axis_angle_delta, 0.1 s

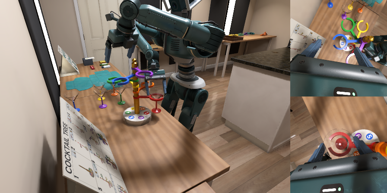R 336 203 175, 13 48 -87, 97 -25 0, 86. L 542 237 404, 13 -48 -87, -97 -26 0, 100. Base. Camera 737 912 566, -38 -81 -46, -90 43 -2

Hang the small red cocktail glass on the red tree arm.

right position: 0.1 0.0 -0.2; gripper: 8.1
left position: 0.0 0.0 0.0
